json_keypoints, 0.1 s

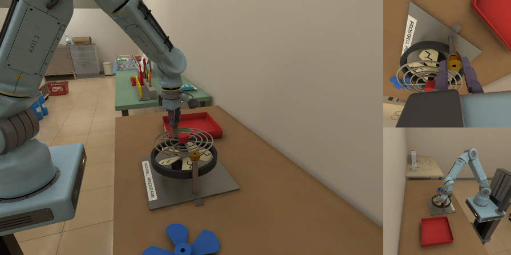R 502 44 141, 0 0 -100, 72 69 0, 25. Base. Camera 356 -621 429, 28 87 -41, 95 -31 -2
{"arm": {"points": [502.5, 43.9, 260.6, 486.0, 28.5, 140.6, 518.5, 59.5, 140.5]}, "base": [0.0, 0.0, 0.000]}

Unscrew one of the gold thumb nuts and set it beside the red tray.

{"arm": {"points": [504.7, 41.0, 261.6, 491.0, 15.1, 141.4, 519.5, 68.1, 141.8]}, "base": [0.0, -0.1, 0.000]}
